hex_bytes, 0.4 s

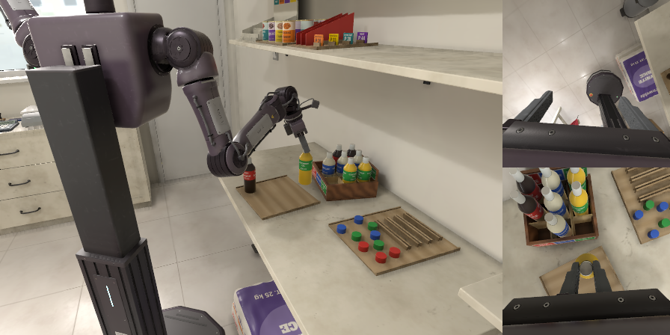R 187 434 1087, 37 93 2, 4 0 -100, 21. L -568 141 1334, 0 100 0, 96 0 -27, 110. Base. Camera 647, -2 42 91, 100 4 0

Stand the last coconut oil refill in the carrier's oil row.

C667C996C7DD7F7855FFC8018057FF800800800000800800800
